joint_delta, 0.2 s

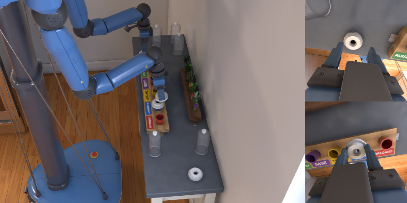R joints -24 5 99 -4 -97 24, 462 -63 961, 14 -1 -99, -2 -100 1, 45. L joints 23 1 95 0 -96 -23, 415 359 912, 0 0 -100, 0 -100 0, 66. Torso joints 834. Base. Camera 309 -1296 2147, 7 71 -71, 100 -9 0

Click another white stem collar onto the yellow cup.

R432509482490518558490 L511503489497509488500 B500500500
